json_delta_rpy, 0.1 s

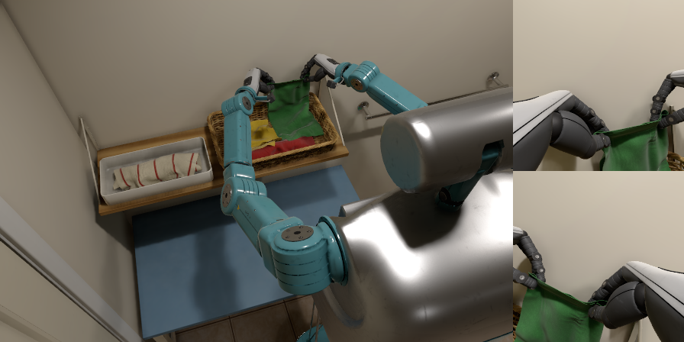R 696 -33 572, 38 49 -79, 90 -1 43, 0, tips 14 44 123, 21 53 126, 4 53 125. L 698 85 572, 31 -68 -67, -91 1 -42, 0, tips 16 -42 123, 22 -54 126, 5 -48 123. Base. Camera -238 375 1386, 60 -14 -79, -28 -96 -3

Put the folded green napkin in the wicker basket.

{"right": {"position": {"x": -0.9, "y": 0.1, "z": -1.3}}, "left": {"position": {"x": -0.8, "y": 0.1, "z": -1.4}}}
